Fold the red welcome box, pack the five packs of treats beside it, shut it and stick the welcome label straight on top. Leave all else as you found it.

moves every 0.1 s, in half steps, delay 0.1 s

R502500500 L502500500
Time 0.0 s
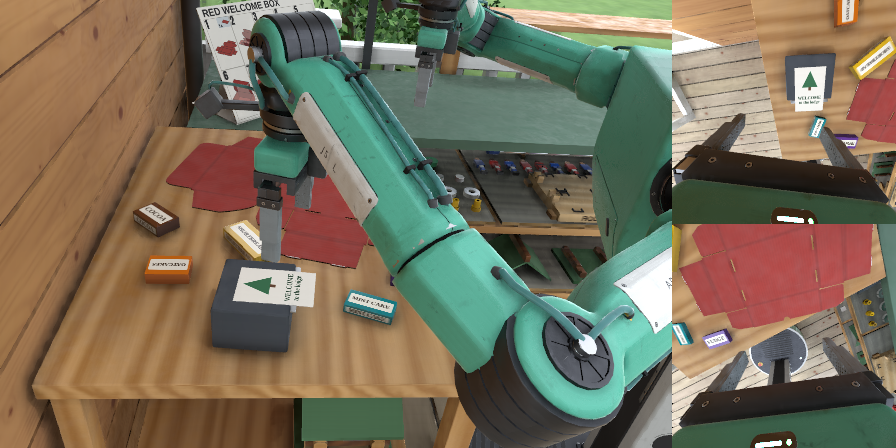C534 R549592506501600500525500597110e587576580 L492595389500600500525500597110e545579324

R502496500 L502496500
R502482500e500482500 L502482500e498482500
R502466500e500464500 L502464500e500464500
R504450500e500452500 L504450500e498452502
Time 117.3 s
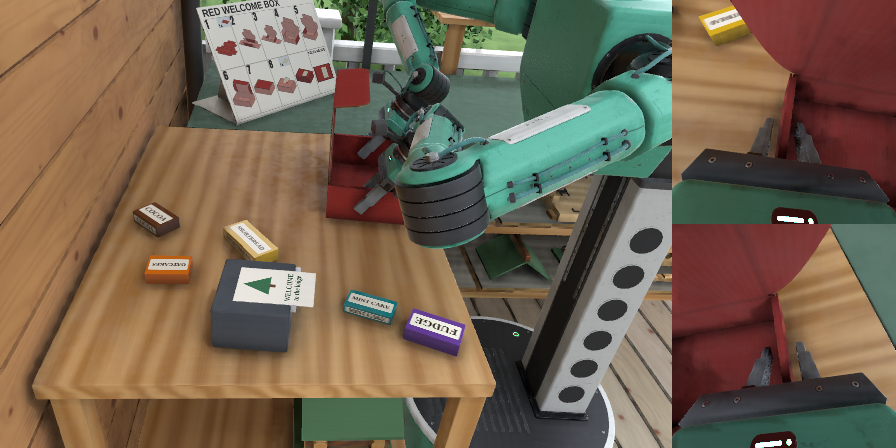C534 R525642545441581504505498600035e543561626 L522642484441581502503500600035e539582393

hold
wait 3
L502504498
hold
hold
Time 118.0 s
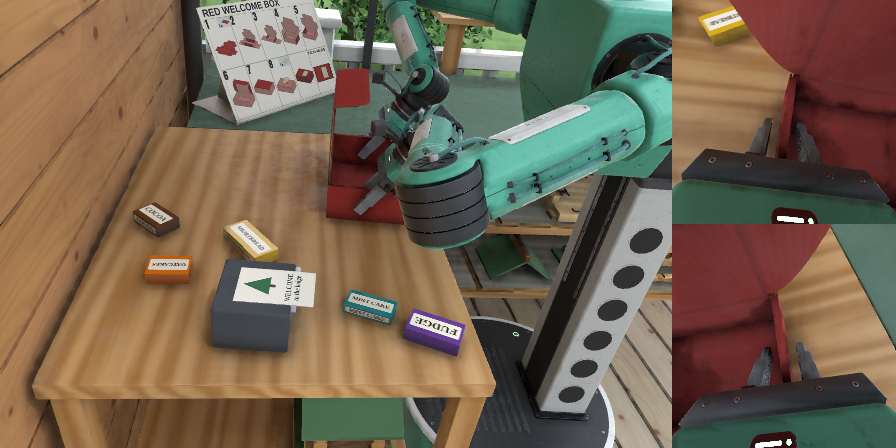C534 R525643545441581504505498600035e543562626 L522643484441581502503500600035e539583393

hold
R524462499500498488500e508460510 L530464501500498490500e500498500
R542426505499494476506e527426527 L556428495500496480506e492458498
R543424535499494468500 L557422469499498474500
R530452569499496466512 L540446437497498472510
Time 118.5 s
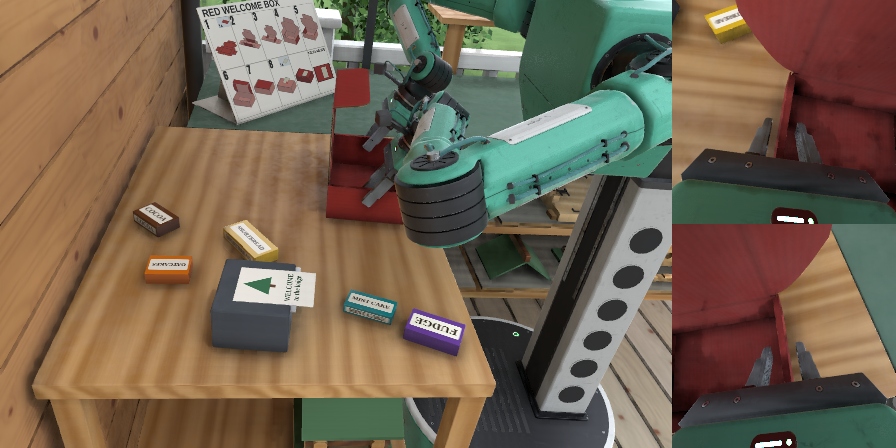C534 R530633546450587503502498600041e549551632 L528633483448586501502500600041e539576391

R512476596499498472500 L520472407499498470500
R505490608498500480509e633496601 L505490388499500472510
R503496614500500480500e632502587 L497498380499500474500
R501496608500500480500 L499498388499500476500
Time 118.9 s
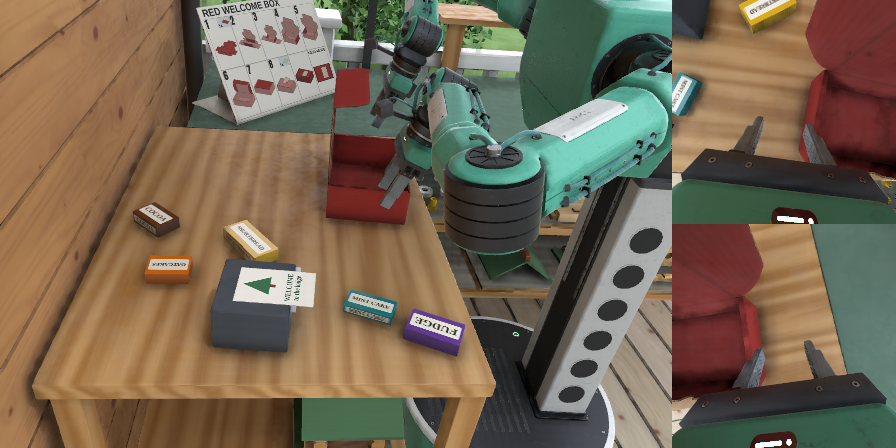C534 R533628569469595501501500600060e575548653 L532628461468595501502500600060e556569368

R500500570500500486500 L500500428500498484500
L499502472
hold
hold
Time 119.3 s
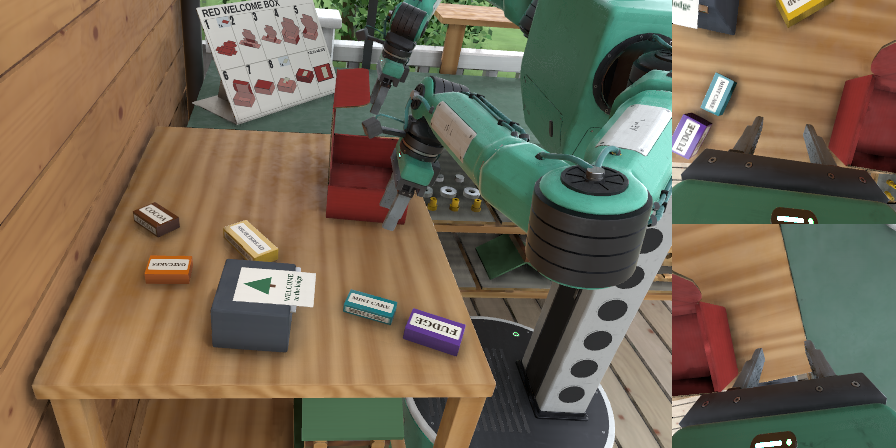C534 R533628577476597500501500600060e584550658 L531627451475597501501500600060e565568361

L509504452500512504504
R504500500 L514506402500522508509
L517506372500526510500
L515506374502528510504
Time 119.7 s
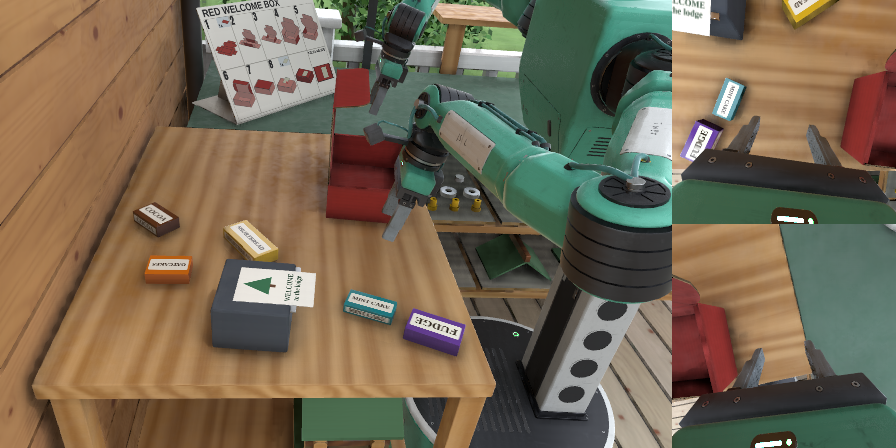C534 R533628577476597500501500600060e584550658 L533628439472596503511500599069e586566349

L515508380500528510500
L513506388500526508500
L510504428500516506500
L503502470
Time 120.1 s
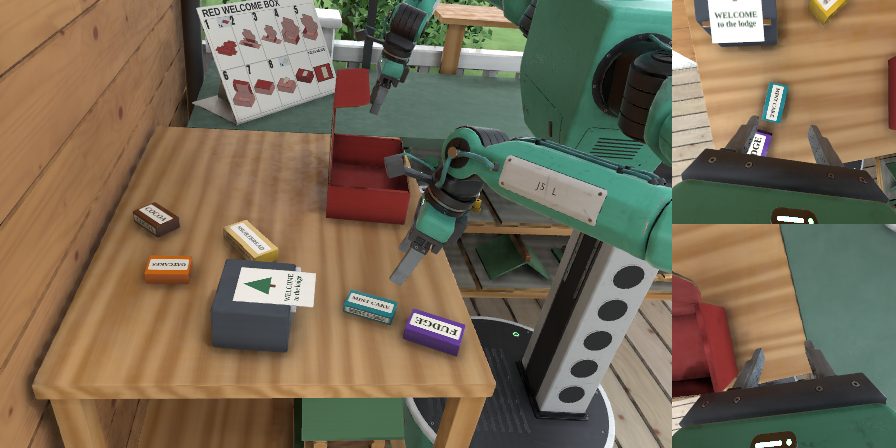C534 R533628577475597500501500600060e584550658 L536629414467594510530500595073e616563341

L500502498
hold
hold
hold
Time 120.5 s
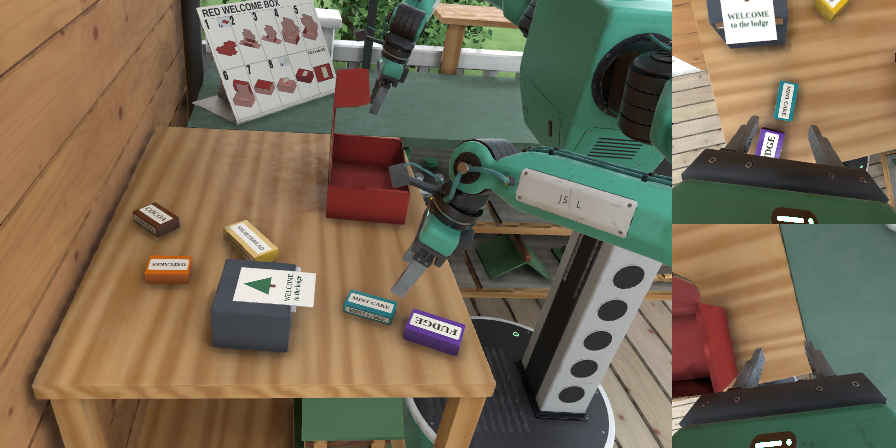C534 R533628577476597500501500600060e584550658 L535629413467594510530500595073e617563341

hold
L502500502
hold
hold
L502500500
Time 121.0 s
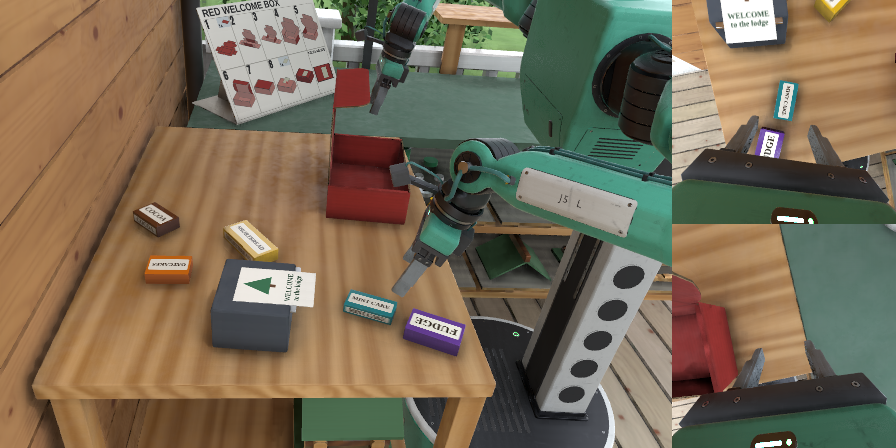C534 R533628577476597500501500600060e584550658 L536629414467594510530500595073e617563341

hold
L496520502500502500492
L486558506500504500500
L482578508
L482572506500502500500
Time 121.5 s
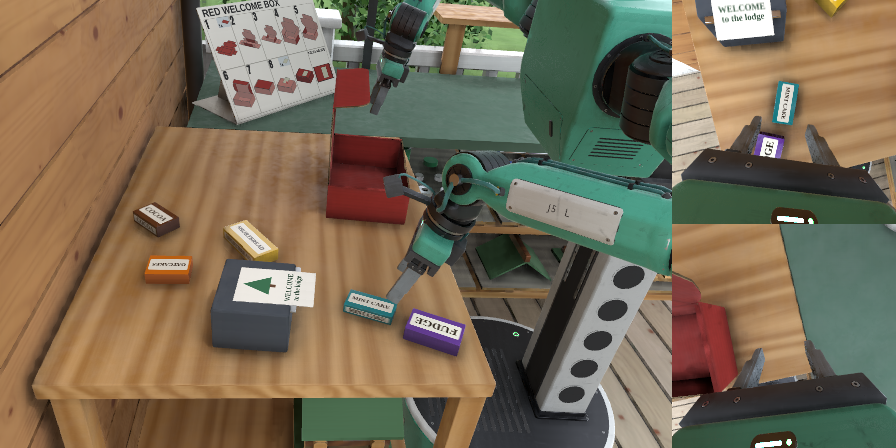C534 R533628577476597500501500600060e584550658 L533638415467594511532500595065e612565342

L484556506
L486548506e464508507
L490536504
L494518502
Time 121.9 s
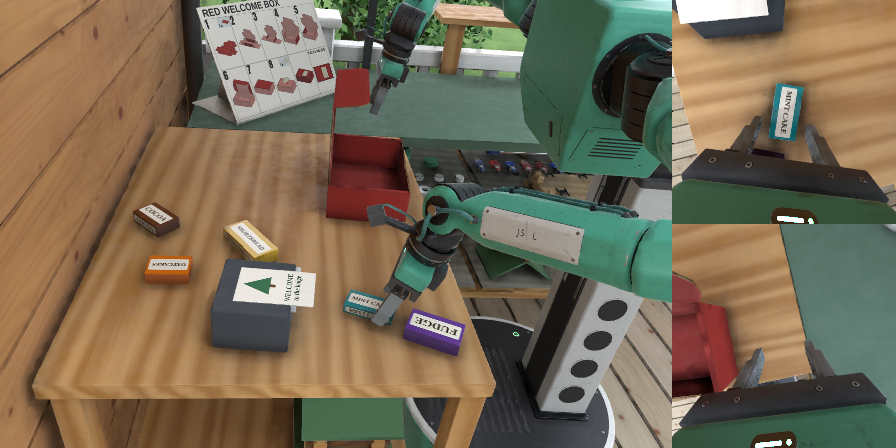C534 R533628577476597500501500600060e584550658 L530648416467594511532500595065e605567343

hold
hold
L502500500500500500460
L502500500500500500460
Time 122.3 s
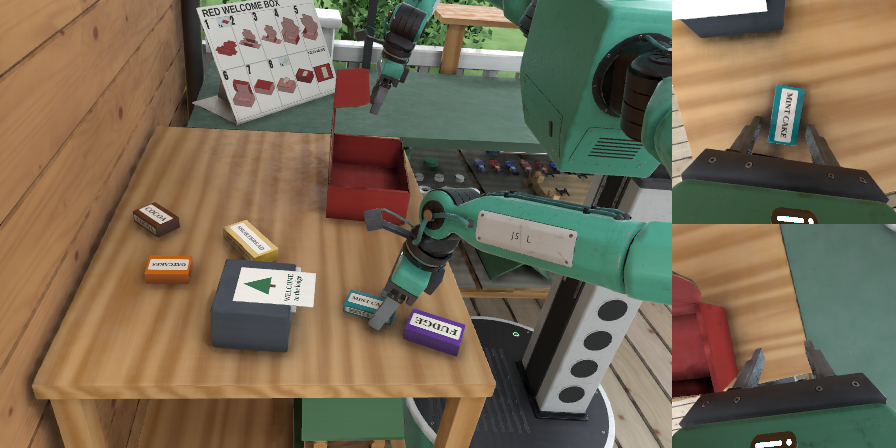C534 R533628577476597500501500600060e584550658 L530649416467594511532500595064e605567343

L502500500500500500460
L502500502500500500460
L502502502500500500490
L502502500500500500490
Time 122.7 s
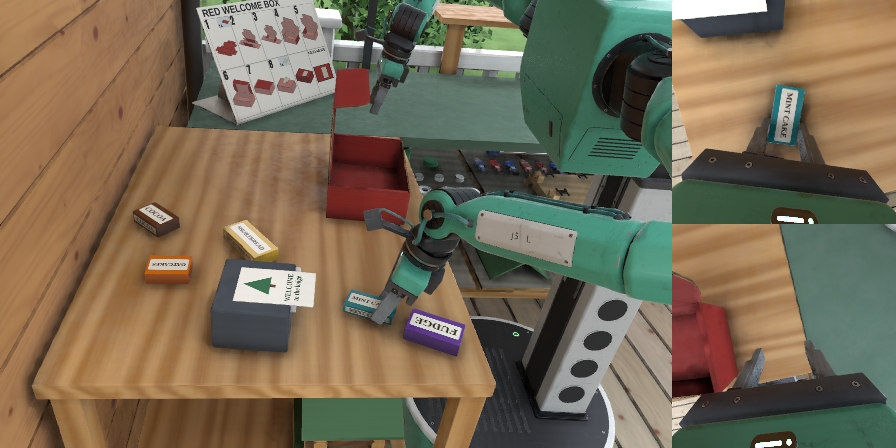C534 R533628577476597500501500600060e584550658 L530649416467594511532500595039e605567343

L502502500500500500490
hold
L504476500
L506432498
L506422498
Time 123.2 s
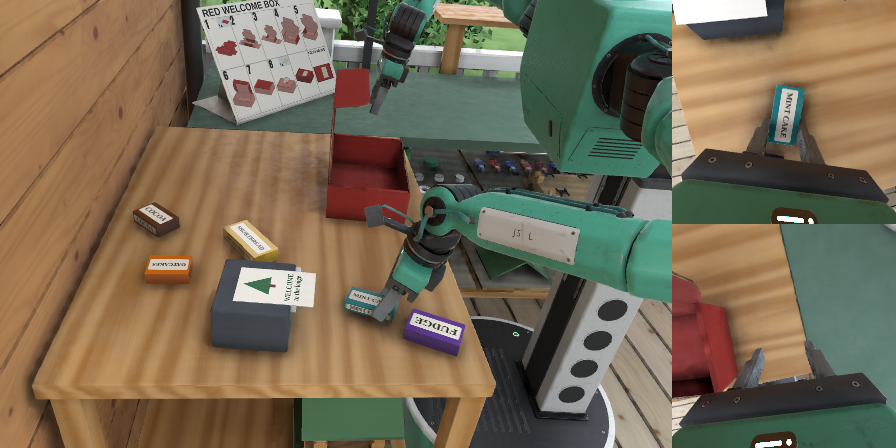C534 R533628577476597500501500600060e584550658 L530640415467594511532500595039e607566343

L506454500
hold
hold
hold
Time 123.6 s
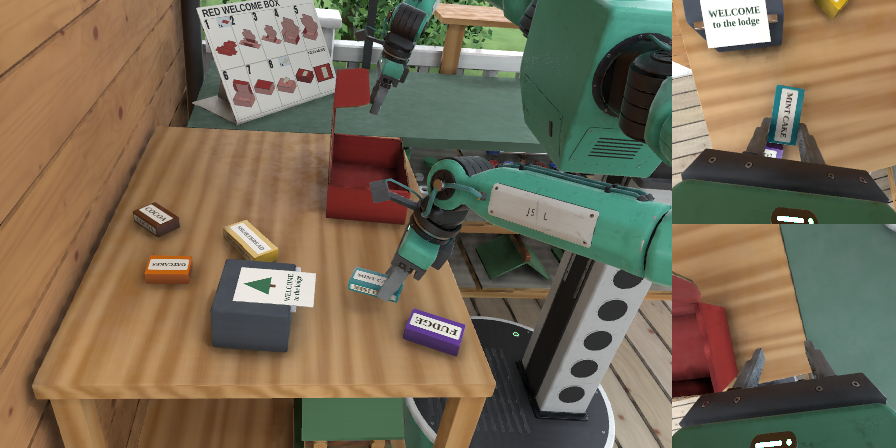C534 R533628577476597500501500600060e584550658 L530637416468594511532500595039e609565342

L506452518500498500500
L513412544500494500500
L516424586500488496500
L517468620498482494500e361504537
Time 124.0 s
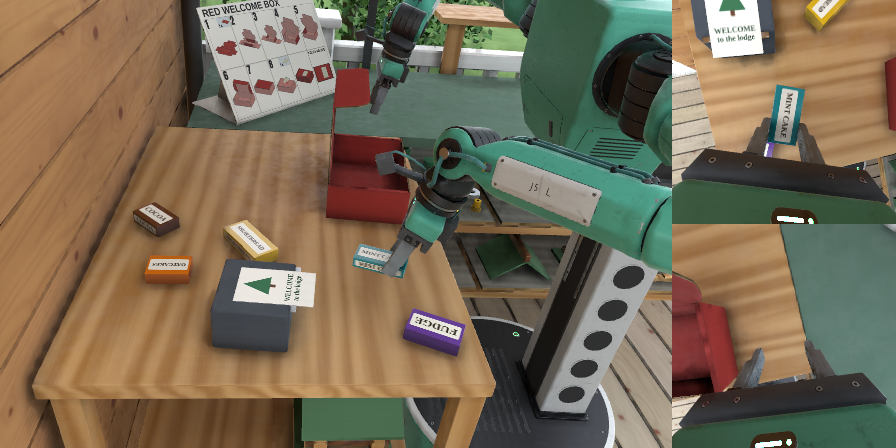C534 R533628577475597500501500600060e584550658 L532625424468594510528500596039e603564343

L515494640498480494500e325508560
L518498644500480494500e320508584
L522500642502480494500e327510606
L522500642500480494500e333512626
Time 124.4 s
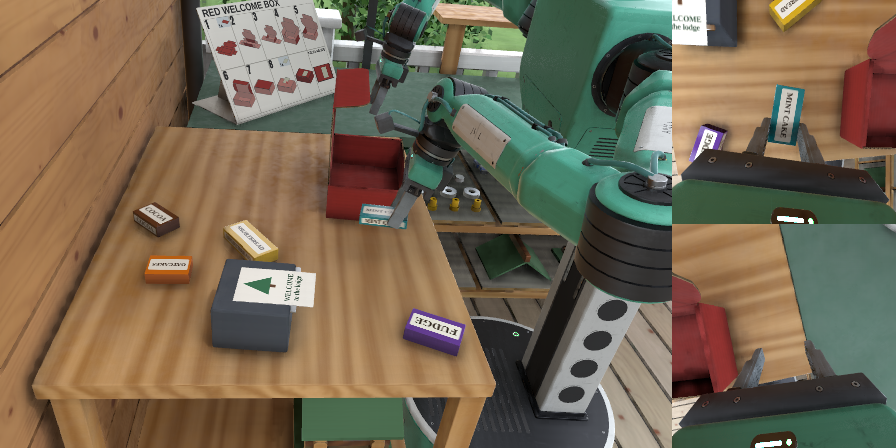C534 R533628577476597500501500600060e584550658 L536624457472596503512500599039e566566359

L518502642500480494500e348514646
L516502642500482496500e368514655
L512502642502488502500e392512661
L508502642502494508500
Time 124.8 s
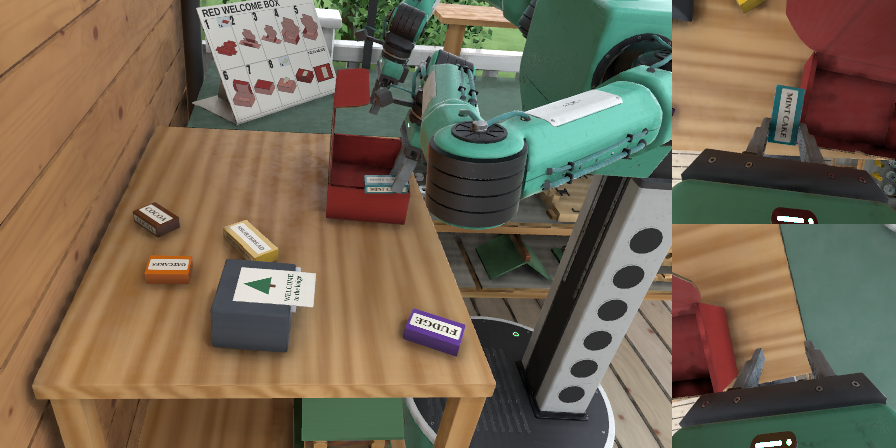C534 R533628577476597500501500600060e584550658 L538624482474596500501500600039e537568391

L502504642502498510500
L495510638500500512500
L473538607500500510500e473520615
L454568569e492532562
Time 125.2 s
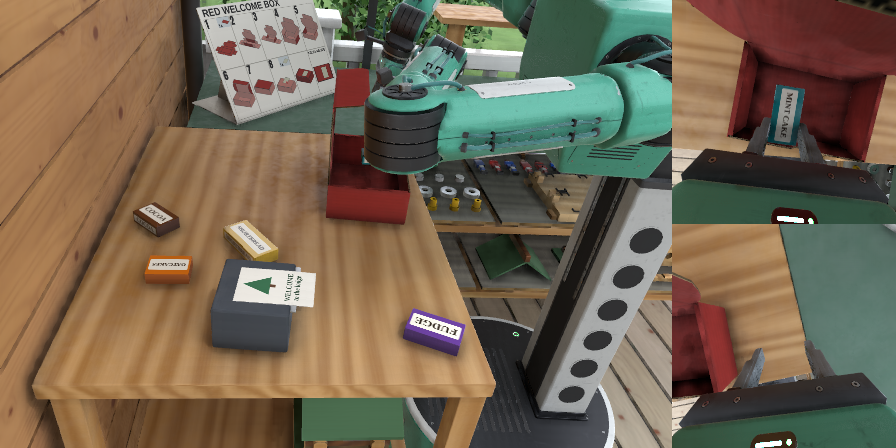C534 R533628578476597500501500600060e584550658 L534629512466594499500501600039e526572422

L455590529502502504500e502542520
L472594507
L488578496
L496556494500500500514
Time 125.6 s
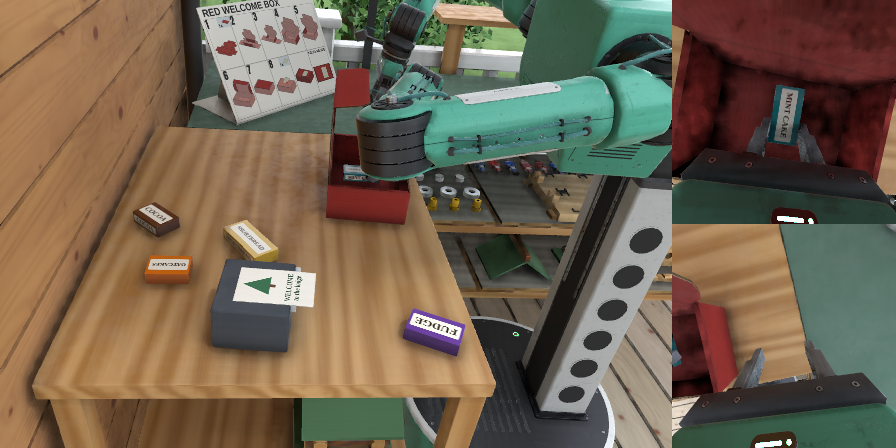C534 R533628577476597500501500600060e584550658 L529645514465594500500500600039e527581425

L498530496500500500510
hold
L502502498
hold
hold
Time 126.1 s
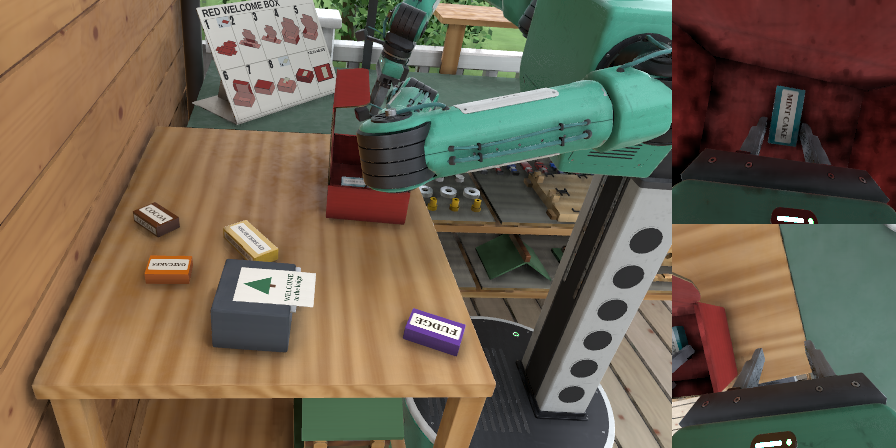C534 R533628577476597500501500600060e584550658 L528648514465594500500501600049e527583424

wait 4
L500502496
hold
L502500498
hold
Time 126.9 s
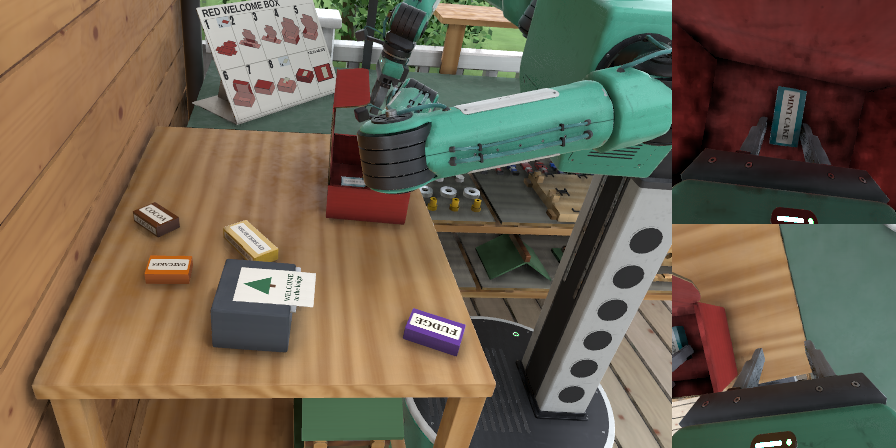C534 R533628577476597500501500600060e584550658 L528648513466594500500500600049e527583424

L504492500
L514448500e494472500
L526402495e490446500
L541386479e492436488
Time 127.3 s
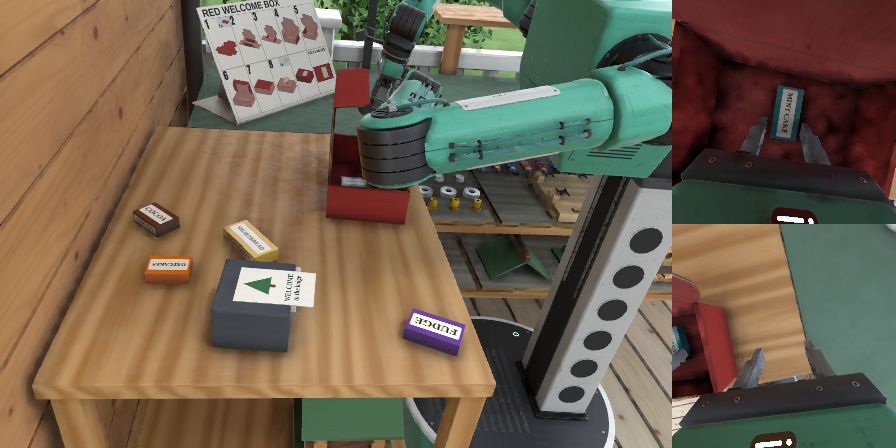C534 R533628577476597500501500600060e584550658 L531638513465594500501500600049e526577424

L549402453500498498500e499446462
L536440413500498492500e516466418
L517478382500500488500e535482371
L509498364500502488500
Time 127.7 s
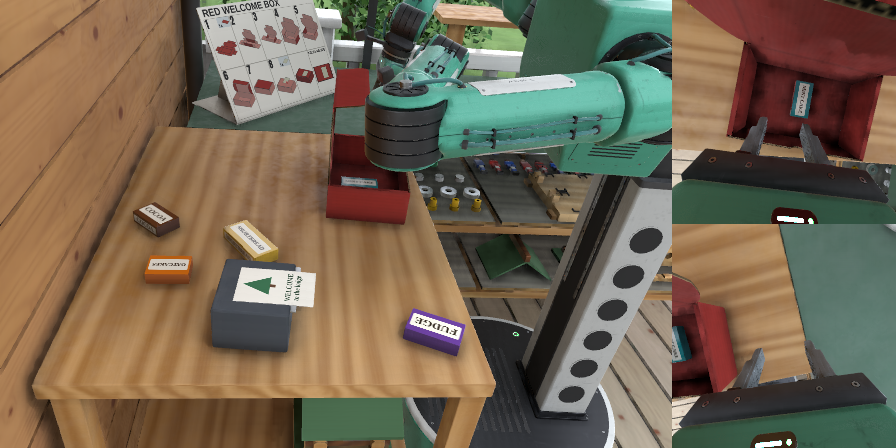C534 R533628578476597500501500600060e584550658 L538624498469595500500500600049e529569408

L511502362500502490505
L517504364500506494500
L523506365498510496506
L531510369498514486500e619484361
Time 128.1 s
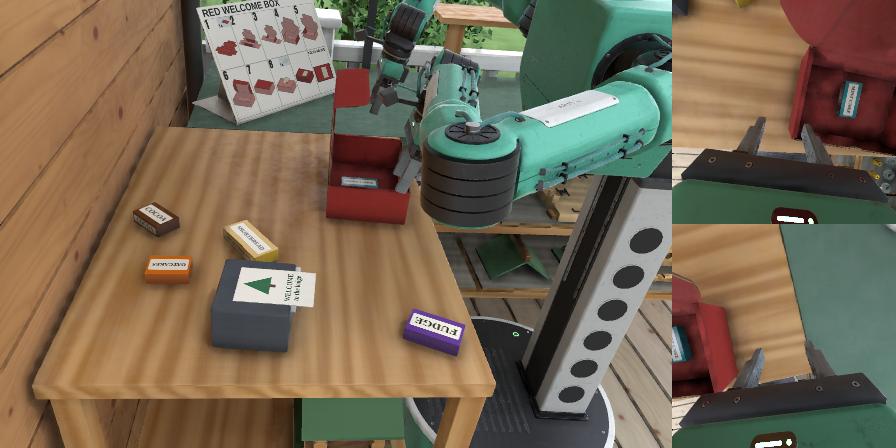C534 R533628577476597500501500600060e584550658 L541624470474597502505500600060e548569377

L535510371497516474506
L535510371503520472500
L535510371509522478506
L535512373516522490500
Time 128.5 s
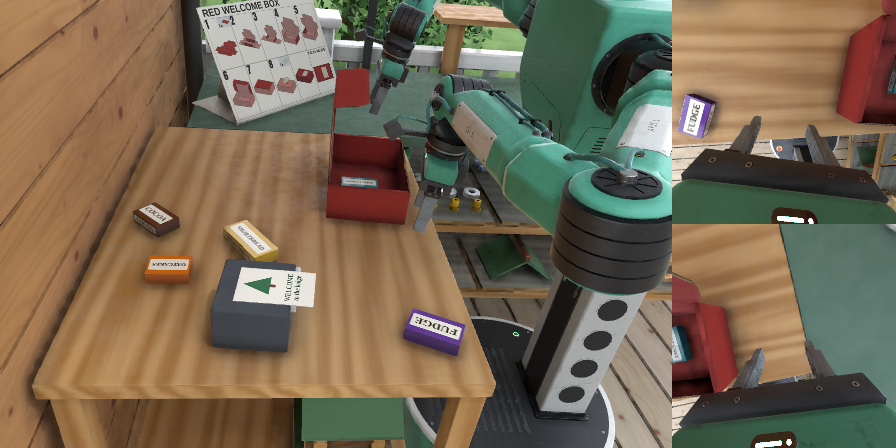C534 R533628577476597500501500600060e584550658 L548626443491599507518495598072e580566351

L535510375520520500506
L535510375518520512500
L537510373513518522506
L537510371503516530500e718474509
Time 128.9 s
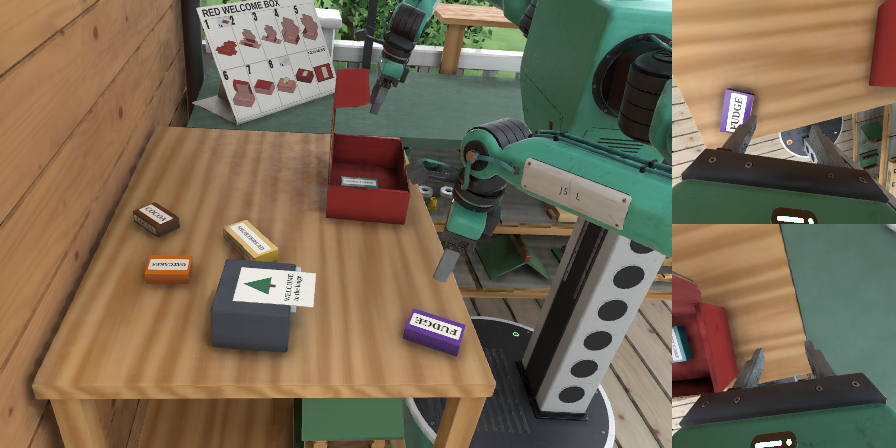C534 R533628577475597500501500600060e584550658 L555628418487597521533484593084e627561341

L535508377493512532500e691480529
L524506419491506522500e621484525
L511504466e546488511
L500502496498500502500e506498502
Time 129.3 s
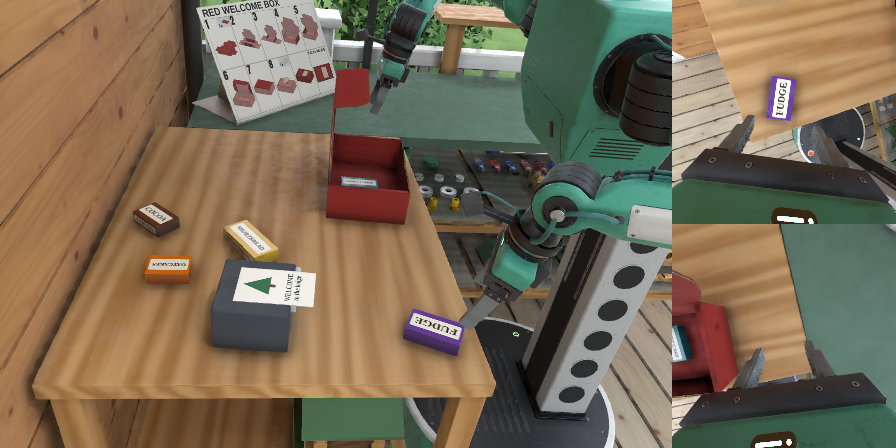C534 R533628577475597500501500600060e584550658 L560629400473594519540493592084e654557346

hold
L500506500500500500491
L488534500496498504500
L474568503490496508500
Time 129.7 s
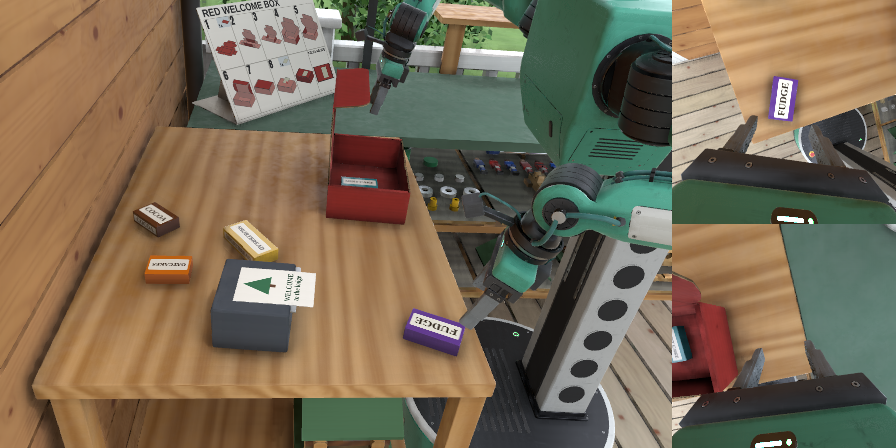C534 R533628577475597500501500600060e584550658 L559632400472594518539495592075e652558345

L472576505490496508500
L478564507
L484554506
L486546506
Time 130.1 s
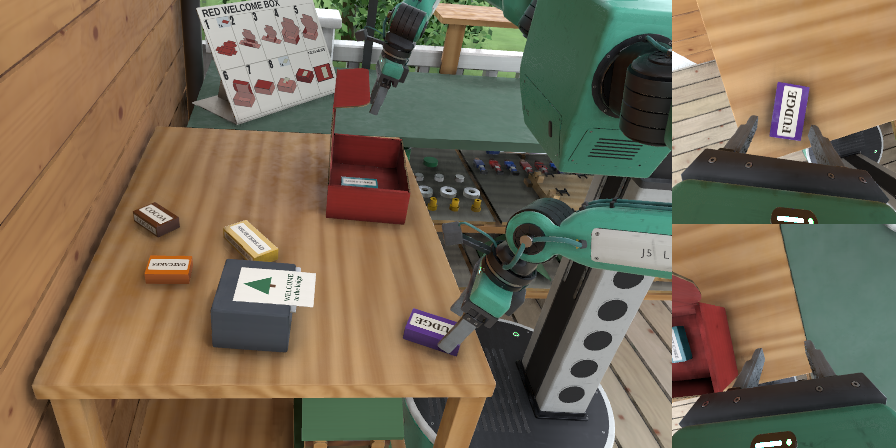C534 R533628577475597500501500600060e584550658 L553645401468594513538500593075e640559342

L492530504
hold
hold
L502500500500500500460
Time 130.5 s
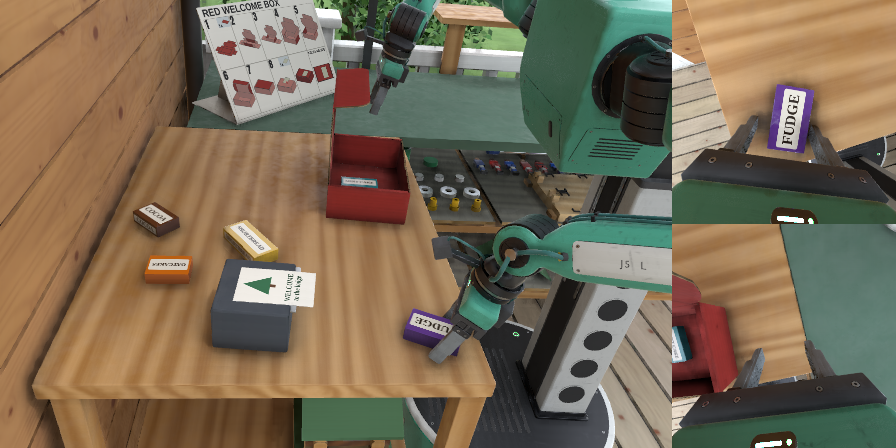C534 R533628577475597500501500600060e584550658 L552649402468594513538500593075e636560342

L500500500500500500460
L500502500500500500460
L502502500500500502490
L502500500500500500490
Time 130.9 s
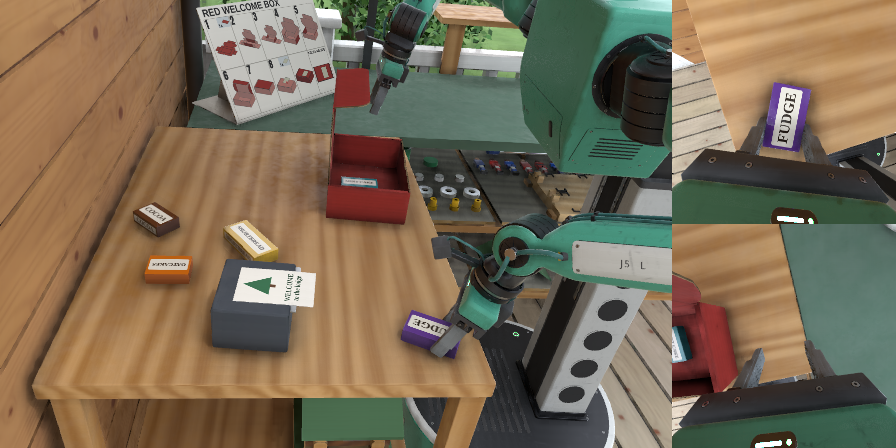C534 R533628577476597500501500600060e584550658 L552649402468594513538500593049e636560342

L502502500500500500490
L502496500
L504460500
L506420500e548500507
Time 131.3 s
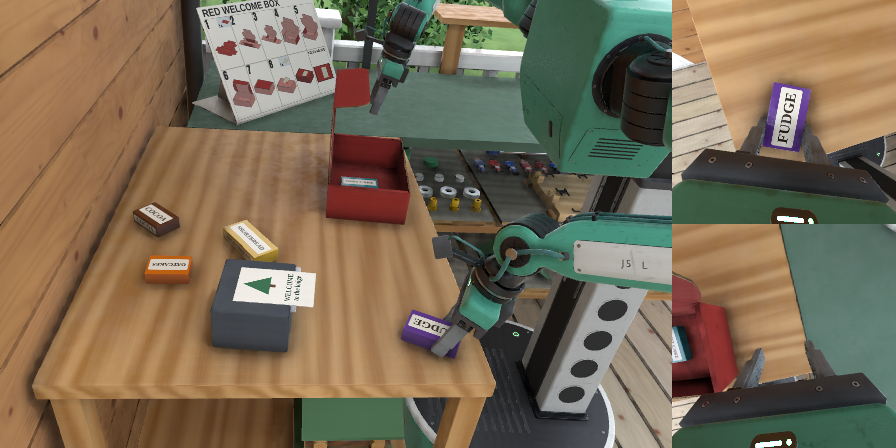C534 R533628577476597500501500600060e584550658 L552646402468594513538500593049e638559342

L508430500e538502509
hold
hold
L500502500
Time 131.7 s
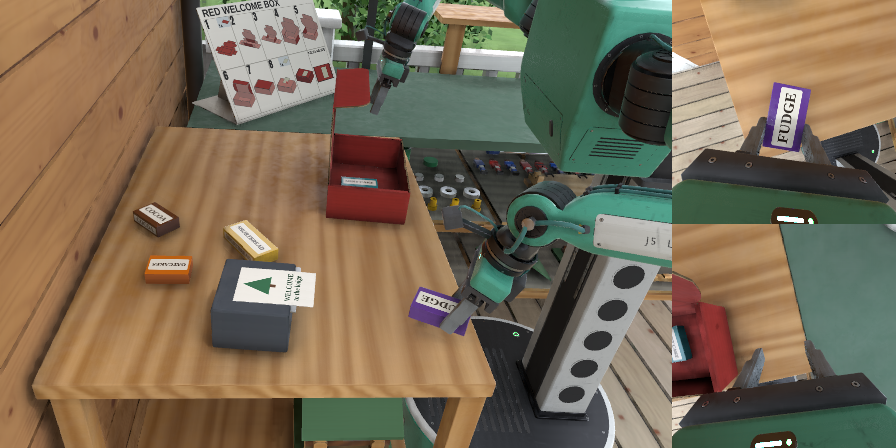C534 R533628577476597500501500600060e584550658 L553637402468594513538500593049e643559343

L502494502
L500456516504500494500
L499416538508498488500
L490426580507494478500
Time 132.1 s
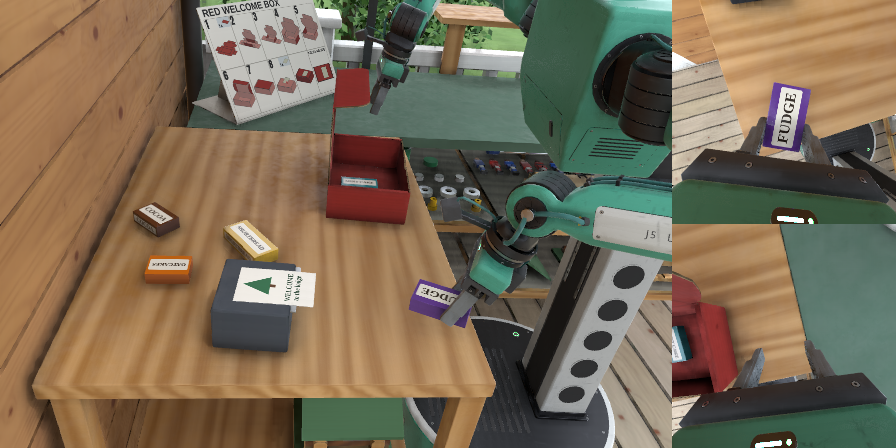C534 R533628577475597500501500600060e584550658 L553629405472595515537496593049e642560343

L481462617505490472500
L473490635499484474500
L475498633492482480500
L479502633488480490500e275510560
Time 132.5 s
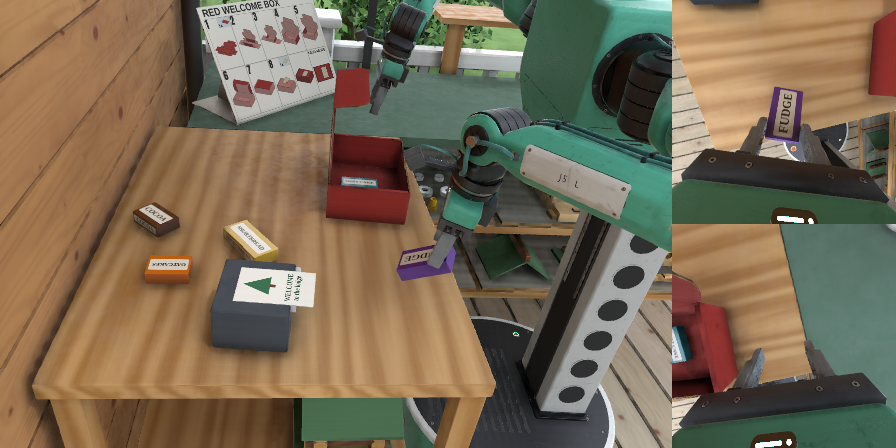C534 R533628577476597500501500600060e584550658 L548624430488598513526491596039e602564343

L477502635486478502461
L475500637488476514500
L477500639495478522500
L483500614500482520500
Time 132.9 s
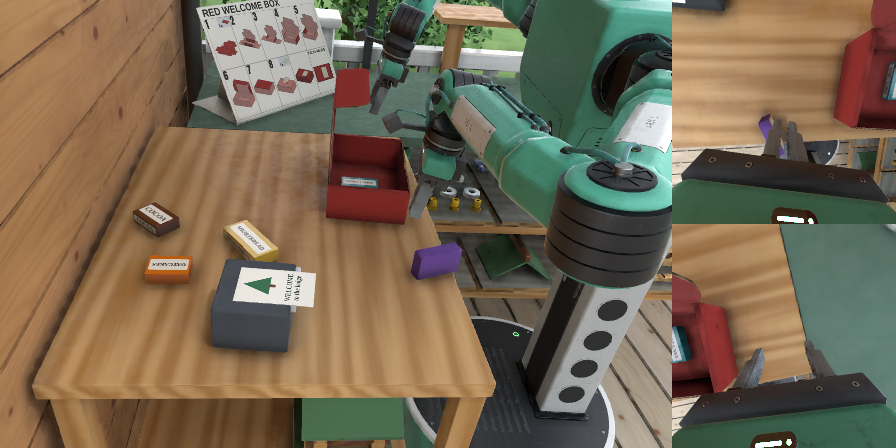C534 R533628577476597500501500600060e584550658 L542624458480598501510501599000e560566364

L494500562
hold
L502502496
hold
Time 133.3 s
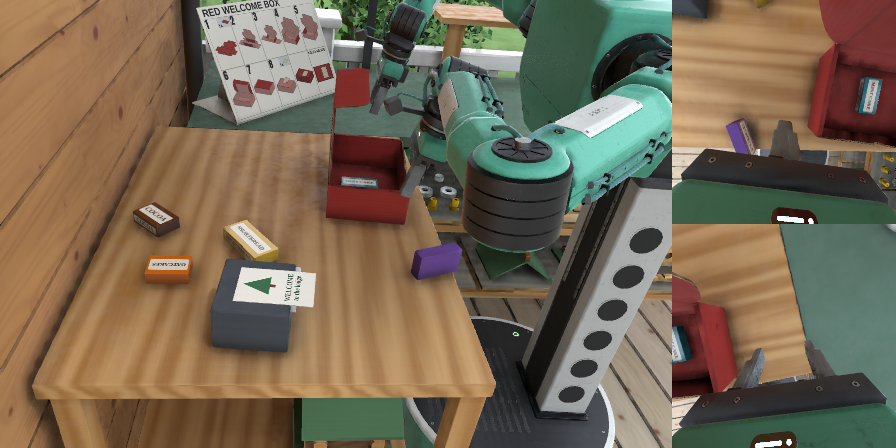C534 R533628577475597500501500600060e584550658 L541624466475597501506500600000e551567372

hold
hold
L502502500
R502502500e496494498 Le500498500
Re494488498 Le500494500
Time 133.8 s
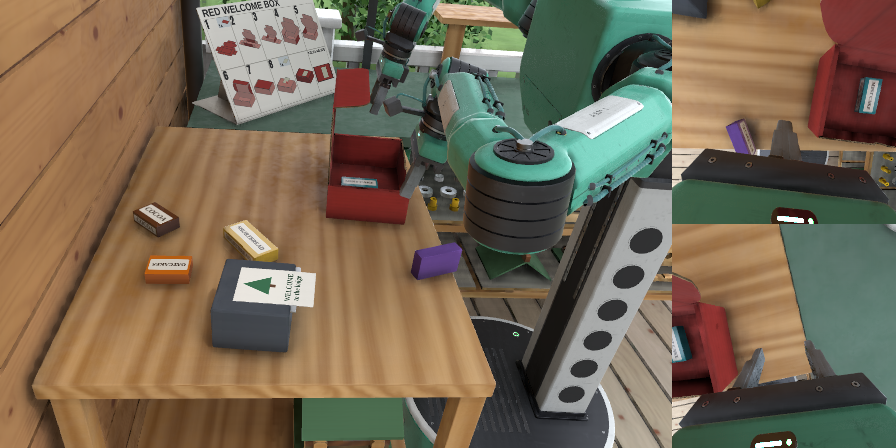C534 R533628577475597500501500600060e584549658 L541624466475597502506500600000e552567372

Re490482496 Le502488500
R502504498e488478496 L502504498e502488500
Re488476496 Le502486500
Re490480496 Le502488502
